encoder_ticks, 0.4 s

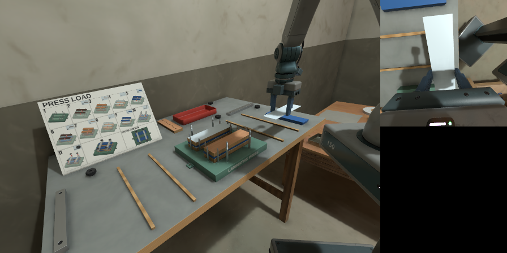R joints 17 24 -45 135 34 32 48, 249 -286 125, 0 1 -100, -68 73 0, 54. Torso joints 585. Base. Camera 507 437 404, 16 -90 -42, -99 -13 -10
2244,2326,1540,3588,2437,2409,2589,54,585,0,0,2048

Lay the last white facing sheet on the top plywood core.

2053,2325,1522,3554,2410,2445,2796,48,585,0,0,2048
